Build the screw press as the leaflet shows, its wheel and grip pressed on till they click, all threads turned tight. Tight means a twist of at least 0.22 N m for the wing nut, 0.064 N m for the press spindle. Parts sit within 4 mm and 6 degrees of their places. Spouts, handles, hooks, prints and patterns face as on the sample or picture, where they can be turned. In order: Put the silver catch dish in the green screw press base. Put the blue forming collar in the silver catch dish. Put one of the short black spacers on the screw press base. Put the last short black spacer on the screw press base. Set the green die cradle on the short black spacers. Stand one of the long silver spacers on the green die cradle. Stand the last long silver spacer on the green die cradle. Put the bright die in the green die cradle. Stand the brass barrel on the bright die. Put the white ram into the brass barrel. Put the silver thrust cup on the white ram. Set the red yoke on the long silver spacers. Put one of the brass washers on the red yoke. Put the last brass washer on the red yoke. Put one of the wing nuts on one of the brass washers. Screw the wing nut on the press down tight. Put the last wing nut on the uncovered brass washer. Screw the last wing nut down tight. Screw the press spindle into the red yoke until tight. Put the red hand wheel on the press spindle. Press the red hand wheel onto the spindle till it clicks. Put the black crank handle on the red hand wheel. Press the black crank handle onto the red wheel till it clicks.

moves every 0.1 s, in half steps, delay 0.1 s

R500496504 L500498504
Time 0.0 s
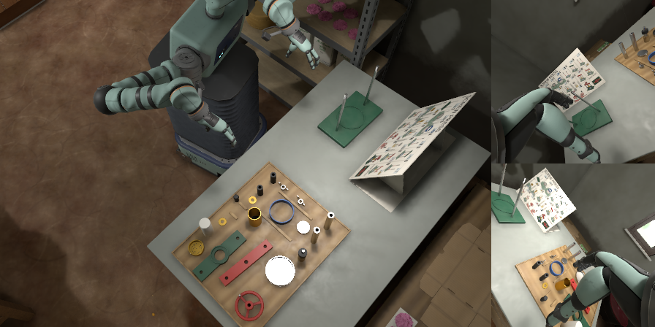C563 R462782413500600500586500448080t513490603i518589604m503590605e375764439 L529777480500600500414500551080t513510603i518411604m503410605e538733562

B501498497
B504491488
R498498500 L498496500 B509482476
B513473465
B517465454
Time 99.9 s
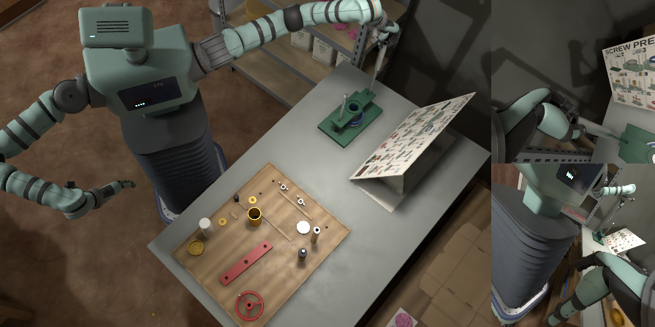C563 R373818383492596526586493551080t513490603i518589604m503590605e293762386 L598771488500600501405500468014t513474604i517448605m504447605e524765518

L498522502
L498504502498500500500
L496496502
hold
L496498502
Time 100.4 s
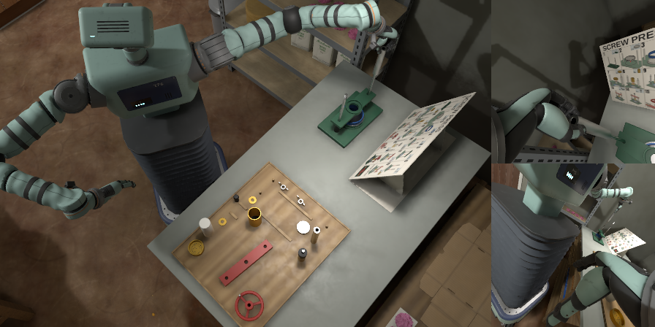C563 R373818383492596526586493551080t513490603i518589604m503590605e293762386 L598777488500600500405500468014t513474604i517448605m504447605e523768519

L498508502
L498522502
L498542502
L498560502
L498568500
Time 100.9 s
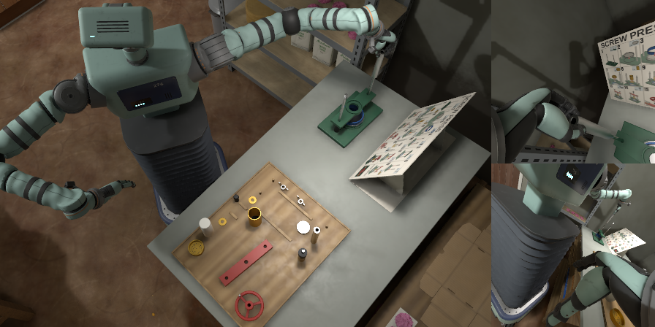C563 R373818383492596526586493551080t513490603i518589604m503590605e293762386 L598785488500600500405500468014t513474604i517448605m504447605e521773521

L500572502500500502500
L500570502
L498564502
L498550502
L498536502t502485495i500508498
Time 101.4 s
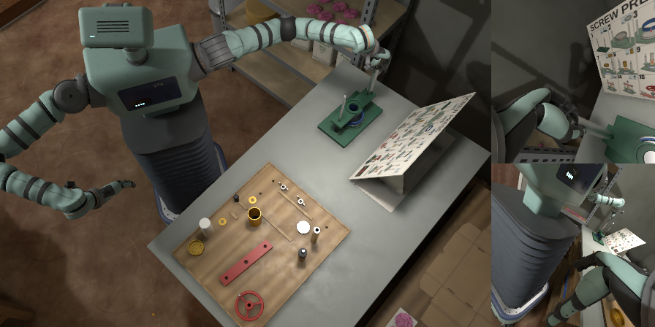C563 R373818383492596526586493551080t513490603i518589604m503590605e293762386 L599805488499600501405499468014t512475604i517449605m504447605e518782522

L498520502
L498510502
hold
hold
Lt501489497i500506498m500505498
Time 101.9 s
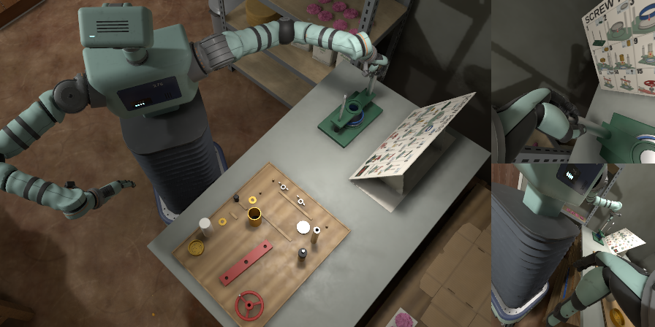C563 R373818383492596526586493551080t513490603i518589604m503590605e293762386 L599809488499600500405499468013t513474604i518449605m504447605e517784522

L498496502t500496499i500502499m500502499
Lt500501500i500499500m500499500
L498492502t500501500i500499500
L498482502t500502500i500498500m500498500
L498468500t500502500i500498500m500497500
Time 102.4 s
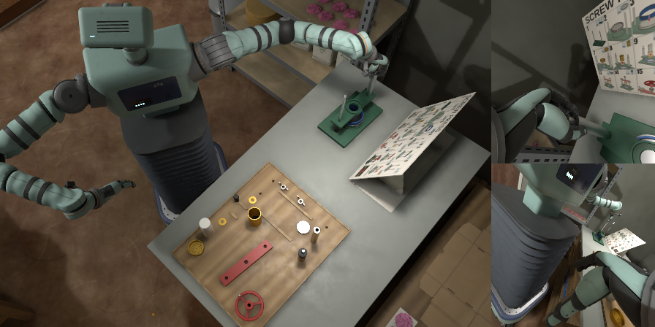C563 R373818383492596526586493551080t513490603i518589604m503590605e293762386 L599809488499600500405499468017t513476605i518447605m504446605e517784522

L498442500t500505500i500493500m500494500
L494424495500502500500t500510500i500488500m500489500
L484426473500512500500t500510500i500488500m500490500
L472442447500524500500
L464462431500532500500
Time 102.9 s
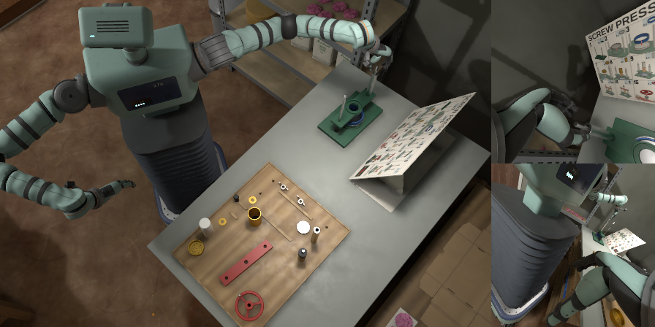C563 R373818383492596526586493551080t513490603i518589604m503590605e293762386 L597793484499600500403499474038t513486605i518435606m504435605e520777521

L459476420500536500500
L457484414500536500500
L457486414500536500500
L457488414498536502500
L459490414498538502500
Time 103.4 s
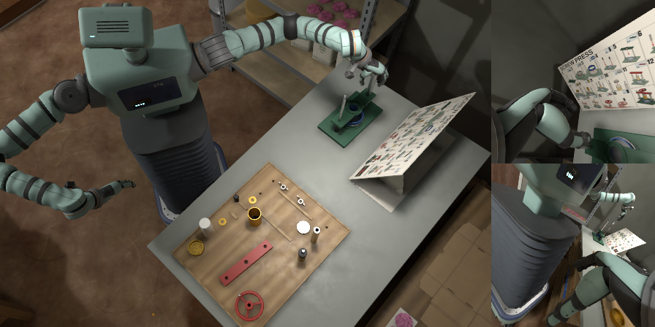C563 R373818383492596526586493551080t513490603i518589604m503590605e293762386 L586788461500600501400500507042t513488605i518433605m504433605e522774518

L459492414498538500500
L457494414498538500500
L457496412498536502500
L457500412498536502500
L459502414498538500500e517494461
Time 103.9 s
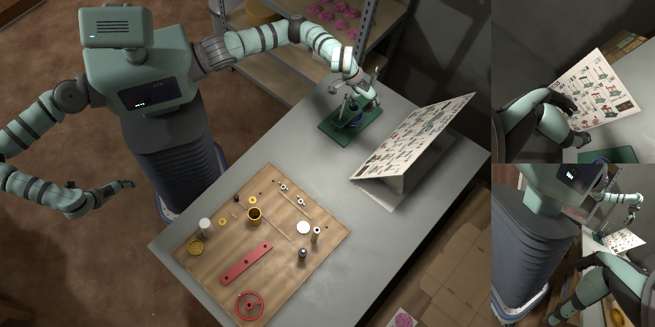C563 R373818383492596526586493551080t513490603i518589604m503590605e293762386 L575787437500600501409499541042t513488605i518433605m504433605e527771511

L459502414498538500500e518494457
L459504412498538502500
L459506414498538502500
L459508414498538500500
L459510414498536500500
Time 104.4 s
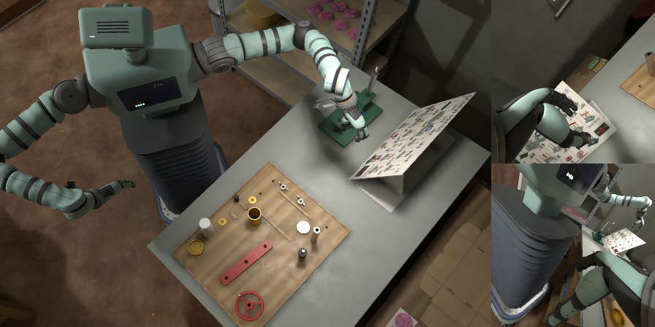C563 R373818383492596526586493551080t513490603i518589604m503590605e293762386 L564789413500600502429499570042t513488605i518433605m504433605e532767500

L459512414498536502500e513494443
L461512414496538502500
L463516414496538500500
L463518416498538500500
L461520416498538502500
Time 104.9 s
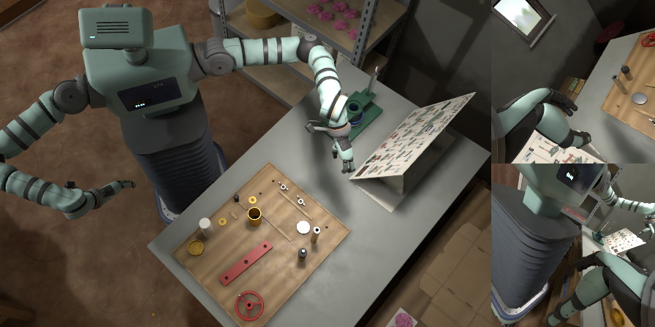C563 R373818383492596525586493551080t513490603i518589604m503590605e293762386 L553794387500600501460499592042t513488605i518433605m504433605e535768479

L461524414498538502500
L461528416498536500500
L461532418498536500500
L463538420498538500500
L464542425498538500500
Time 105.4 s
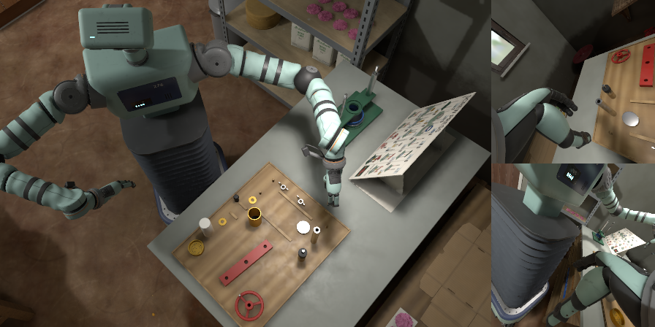C563 R373818383492596525586493551080t513490603i518589604m503590605e293762386 L544802367499600501491499600042t513488605i518433605m504433605e533777461

L468550431498536500500
L471554439498534500500
L478552458498528500500
L486546475498522498500
L491532489498516498500
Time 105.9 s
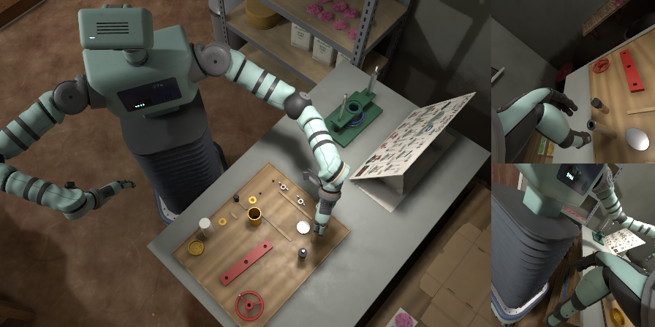C563 R373818383492596526586493551080t513490603i518589604m503590605e293762386 L537816351499600501522499598042t513488605i518433605m504433605e525785442

L496518498498508500500
L500508500
L500500502500502500500
L498496502
hold
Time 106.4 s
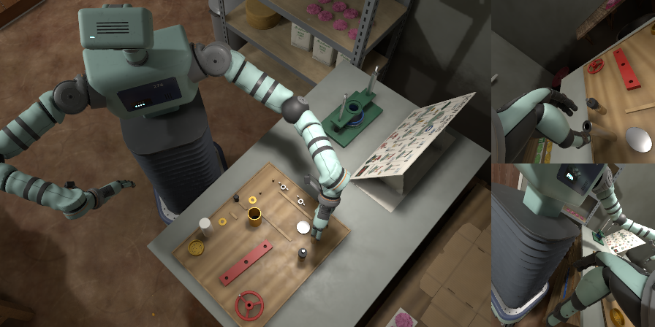C563 R373818383492596526586493551080t513490603i518589604m503590605e293762386 L537820349500600500528500596042t513488605i518433605m504433605e522787439

L498498502t500496500i499503500m500503500
L500506504i499502500m500501500
L500518504t500491499i499505499m500503499
L500530504t500499500i500501500m499500500
L500536502t500495499i500504499m500503499
L500530502t500502500i500501500m500501500
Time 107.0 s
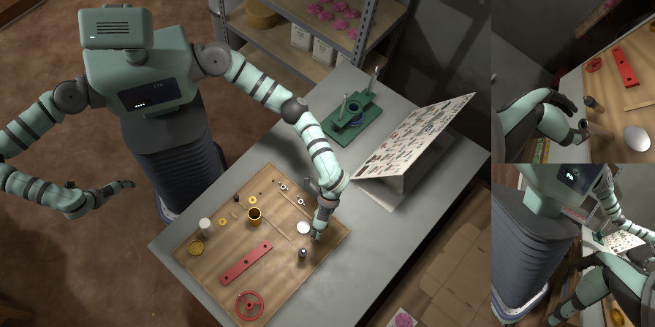C563 R373818383492596526586493551080t513490603i518589604m503590605e293762386 L537825350500600500528500596032t513482604i517437605m504436605e522789439

L500518502t500497500i500502500
Lt500502501i500500501m500501501
hold
hold
Lt500501500
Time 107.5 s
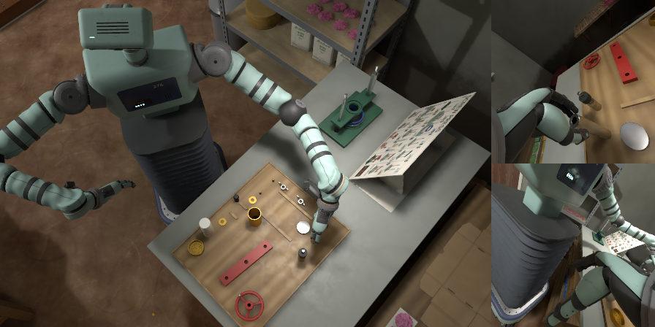C563 R373818383492596526586493551080t513490603i518589604m503590605e293762386 L537830349500600500528500596032t513483605i517438606m504438606e521791439

hold
hold
hold
L500498502
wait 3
Lt500494500i500507500m500506500
hold
Li500507500m500506500
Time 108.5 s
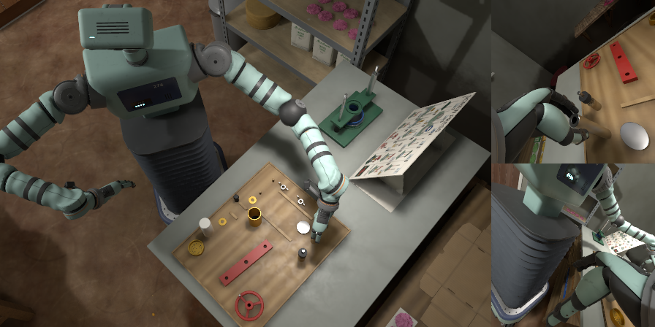C563 R373818383492596526586493551080t513490603i518589604m503590605e293762386 L537830349500600500528500596027t513481605i517441606m504440606e520791439

Lt500495500i500507500m500506500
Lt500495500i500507500m500506500
Li500507500m500506500
Lt500500499i500502499m500506499
Lt500498499i500503498m500502499
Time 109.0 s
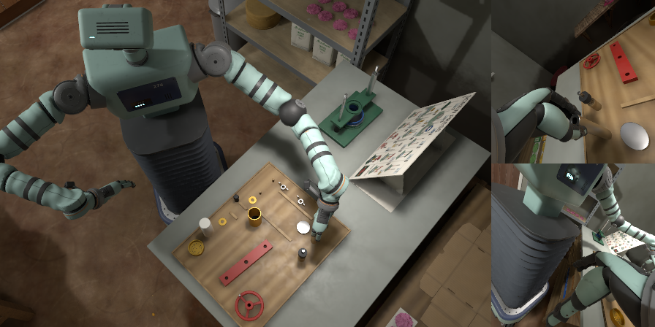C563 R373818383492596526586493551080t513490603i518589604m503590605e293762386 L537830349500600500528500596016t513477605i518448607m504449606e520791439

Lt501490498i500508498m500502499
Lt501483496i500511497m500502499
Lt502480494i499513496m500504498
hold
L500492504i499514495m500505498
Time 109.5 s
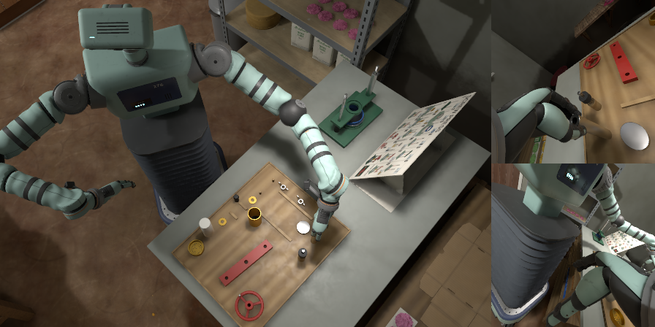C563 R373818383492596526586493551080t513490603i518589604m503590605e293762386 L537830349500600500528500596014t512476605i518449606m503450605e520791439

L500486504
L500472502
L500452504500498498500
L502438522500490498500
L510436551500478500500
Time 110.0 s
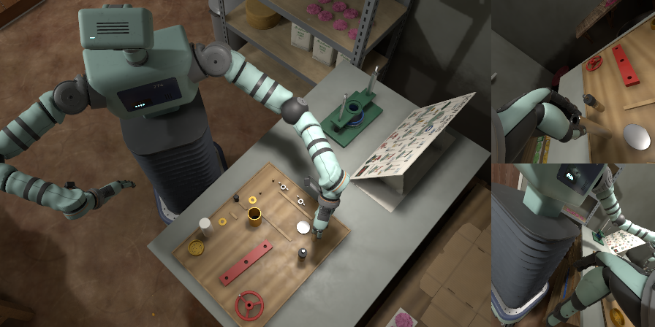C563 R373818383492596526586493551080t513490603i518589604m503590605e293762386 L538821351501600500525500597013t512475605i519449606m503450605e523788442

L516442574500468502500e535490577
L519446584500462502500
L519450586500462500500
L519452584500462500500
L519454584500462502500
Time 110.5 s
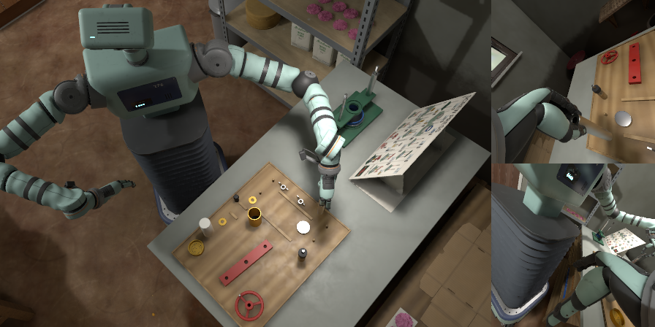C563 R373818383492596526586493551080t513490603i518589604m503590605e293762386 L542809370501600500495500600013t512475605i519449606m503450605e531784462

L519454582500462502500
L519450582500462500500e508444575
L517448580502462500500
L517448578502460502500
L516448576500460502500e493450560
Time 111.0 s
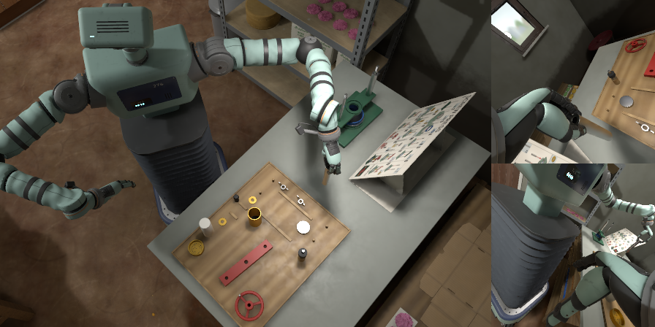C563 R373818383492596526586493551080t513490603i518589604m503590605e293762386 L548795394500600500456500590013t512475605i519449606m503450605e534765488

L516446572500462500500t504483495e492472551
L518444570502462500500e493484540
L518440570502462500500
L516440570502460500500
L516442570502460500500
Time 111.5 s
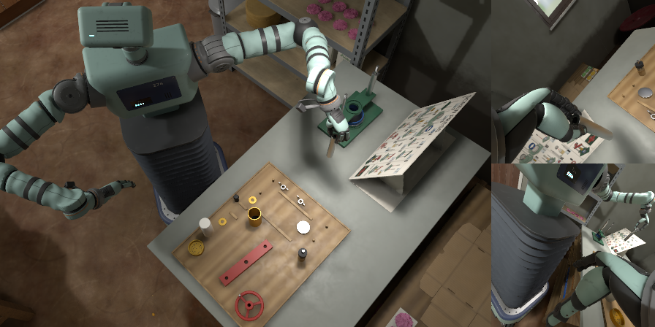C563 R373818383492596526586493551080t513490603i518589604m503590605e293761386 L552782411500600499430500571013t513476605i519449606m503450605e532762498

L518446570500462500500
L520450570500460500500
L520452572502460500500
L522456574502460500500
L521462576502460500500
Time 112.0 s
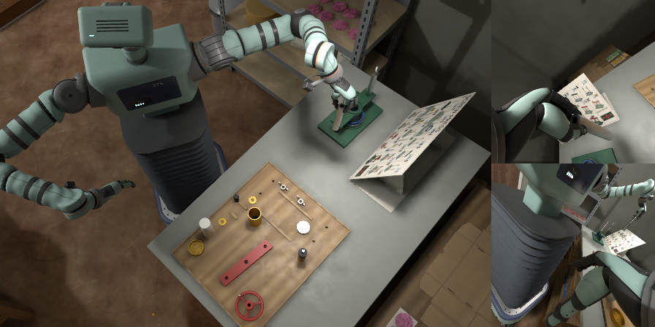C563 R373818383492596526586493551080t513490603i518589604m503590605e293762386 L557769430500600499409500541013t513476605i519449606m503451605e530759505

L523466576502462500500
L523468576502462500500
L523474576500460498500
L523482576500460498500
L520494568502466500500
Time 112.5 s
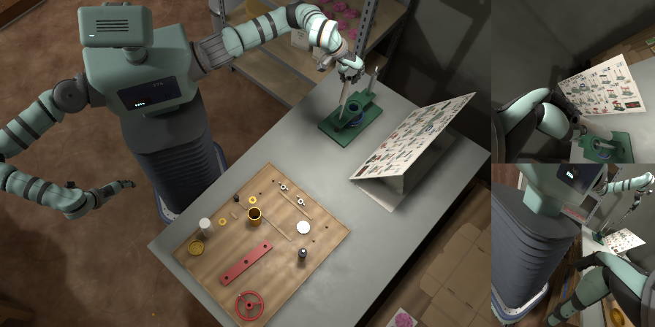C563 R373818383492596526586493551080t513490603i518589604m503590605e293762386 L564762450500600499400500506013t513476605i519449606m503451605e526756513

L515508554502472500500
L509514535500478500500e493506511
L504514518500486500500
L501508508500492500500
Lt502483494i498515494m501503498
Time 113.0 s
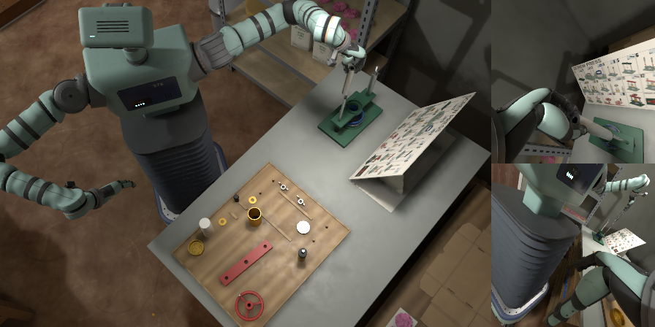C563 R373818383492596526586493551080t513490603i518589604m503590605e293762386 L567765459500600499401500486013t513476605i519449606m503451605e523757519

hold
hold
L498498502
hold
L500498500
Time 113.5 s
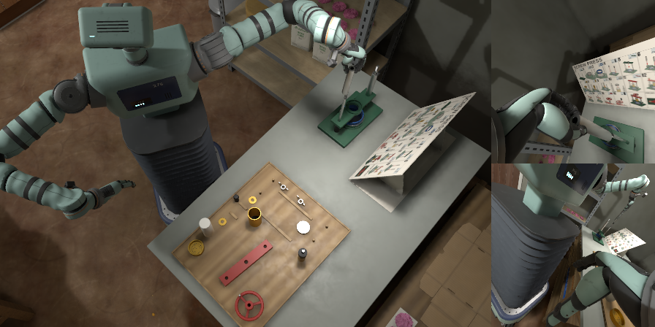C563 R373818383492596526586493551080t513490603i518589604m503590605e293762386 L567765460500600499401500485013t513476605i518449606m504450605e523757519

L502498498
L504500498
L502500498
L500498500
hold
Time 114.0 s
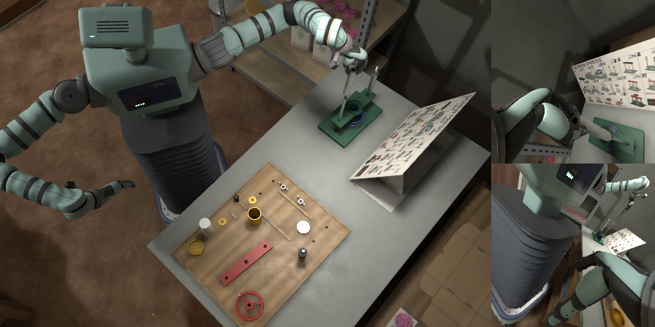C563 R373818383492596526586493551080t513490603i518589604m503590605e293762386 L568766459500600499401500485013t513476605i518449606m504450605e524757518

hold
hold
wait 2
L496496502t502482495m500502500
hold
hold
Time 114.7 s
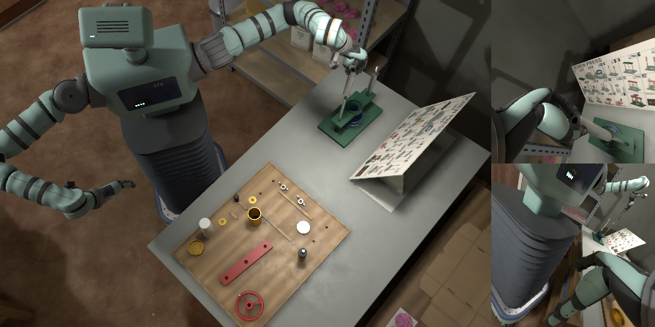C563 R373818383492596526586493551080t513490603i518589604m503590605e293762386 L568766459500600499401500485013t513476605i518449606m504450605e524757518

hold
L497496506
L497498510
L497500508
L498500504
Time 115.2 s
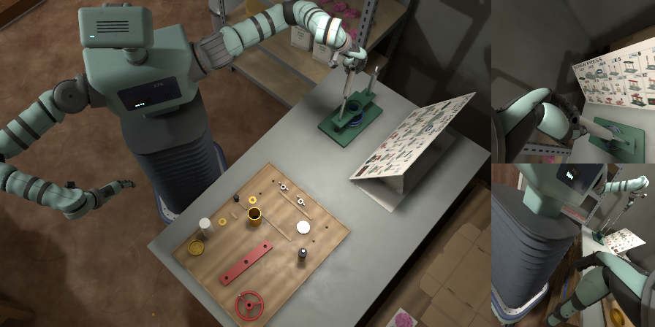C563 R373818383492596526586493551080t513490603i518589604m503590605e293762386 L568766460500600499401500485013t513476605i518449606m504450606e523758519

L498502502
L498506502
L498506502
L498506504
hold
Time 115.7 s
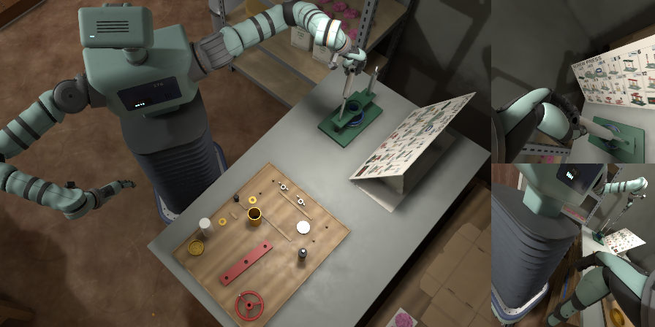C563 R373818383492596526586493551080t513490603i518589604m503590605e293762386 L568769460500600499401500485013t513476605i518449606m504450606e523760519

L498498502
hold
hold
L498504500
L498516500
L498528502
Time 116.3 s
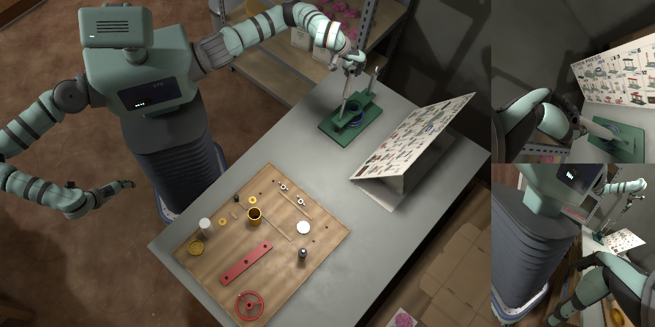C563 R373818383492596526586493551080t513490603i518589604m503590605e293762386 L568770460500600499401500485013t513476605i518449606m504450606e523760520

L498536502
L498524502
hold
hold
hold
L498508502
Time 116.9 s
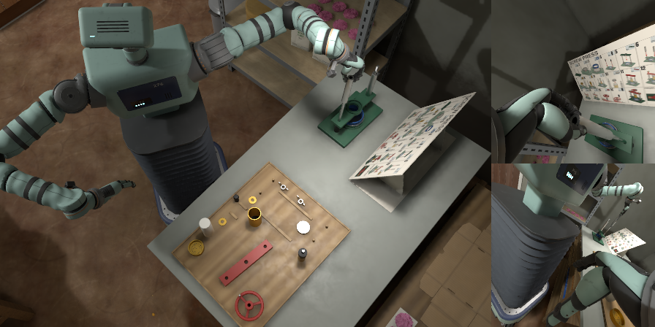C563 R373818383492596526586493551080t513490603i518589604m503590605e293762386 L568777460500600499401500485013t513476605i518449606m504450606e522764521

L498524502e500524500
L498544502e494538501
L498560502e492544501
L498568502502500500500e490550501
L498572502
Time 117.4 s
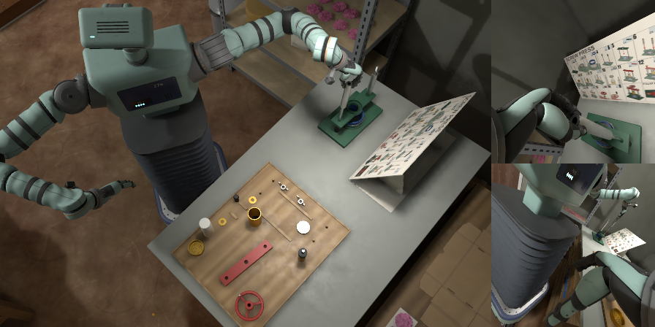C563 R373818383492596526586493551080t513490603i518589604m503590605e293762386 L568787460500600500401500485013t513476605i518449606m504450606e521772521

L498572500
L498566500500500498500
L498552502
L498534502t504482494i499514495m500503498
L498520502
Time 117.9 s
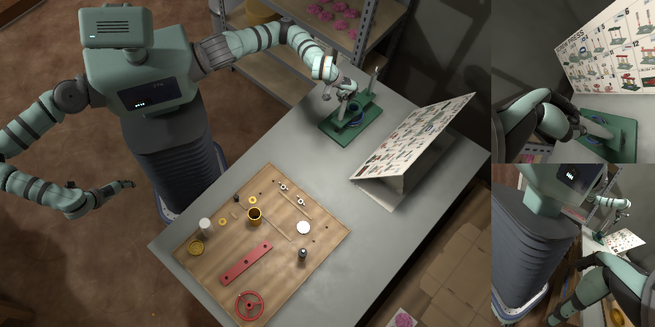C563 R373818383492596526586493551080t513490603i518589604m503590605e293762386 L568806460501600501401501485013t513476605i518449606m504450606e517785522

L498510502
L498502502
hold
hold
Lt501491498i499508498m500501500
L500496502t499500500i500501500m500501500
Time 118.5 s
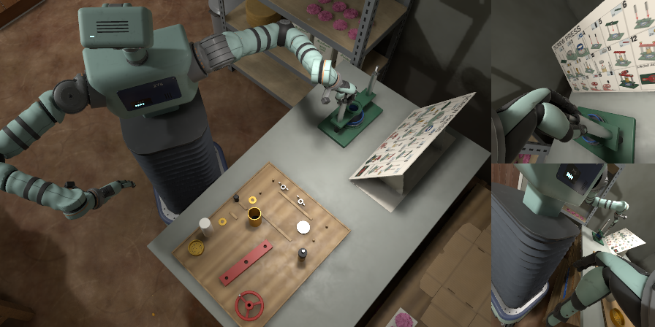C563 R373818383492596526586493551080t513490603i518589604m503590605e293762386 L568809460501600501401501485013t514476605i518449606m504450605e516787522

L500494502t500501500i500499500m500499500
L498492502t500502500i500499500m500498500
L498482502t500501500i500498500m500497500
L498468502t500502500i500497500m500497500
L498442500t500507500i500490499m500492500
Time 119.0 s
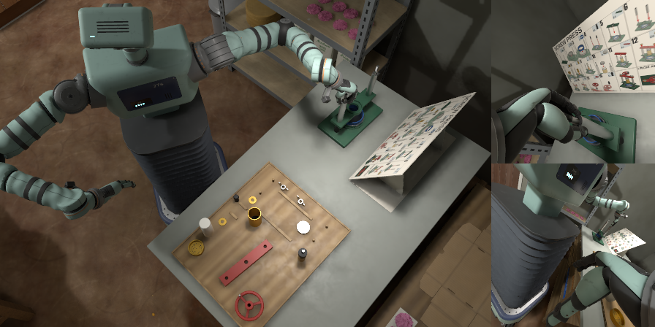C563 R373818383492596526586493551080t513490603i518589604m503590605e293762386 L568807460501600501401501485019t513478605i518446607m504448605e516786522

L495424492500502500500t500511500i500487499m500487500e523456488
L487438465500512500500t500515499i499484499m500483500e526462478
L480462434500524500500t499517499i499483499m500481500
L474486411500532500500t499519499i499482499m500481500
L470504401500534500500t500513500m500486500
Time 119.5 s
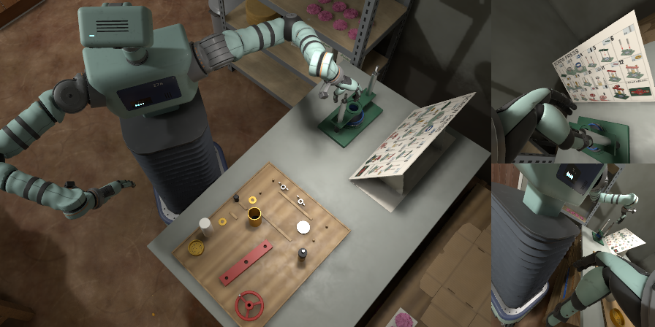C563 R373818383492596526586493551080t513490603i518589604m503590605e293762386 L565793449501600501400501497055t513495605i518426606m504427606e522776518

L467512399498536500500t500507500i500493500e527498448
L464514401498538502500e525498444
L462514404498538502500e523494446
L458514408498538500500e519496445
L451514411498538500500
